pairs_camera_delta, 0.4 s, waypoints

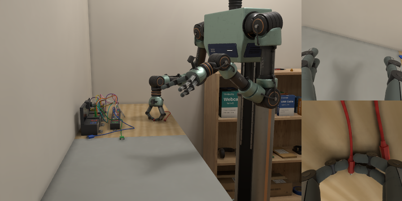R 27 121 1800, -3 100 8, 88 6 -46, 8, tips 0 -14 129, 12 11 129, -12 11 130. L 87 -44 1168, -82 48 -30, -41 -15 90, 126, tips 0 75 145, 12 -74 147, -12 -74 147. Base. Camera 1228, -1 -99 -17

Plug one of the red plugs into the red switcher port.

R: position x=+1 y=-10 z=-1 rotation rx=+0.0 ry=-0.1 rz=+0.0 grip=-8 thumb thumb_x=+0 thumb_y=+4 thumb_z=-2 index index_x=+0 index_y=-2 index_z=-1 middle middle_x=+0 middle_y=-3 middle_z=-1 | L: position x=+0 y=+0 z=+0 | base forward=+0 left=+0 turn_left=+0.0
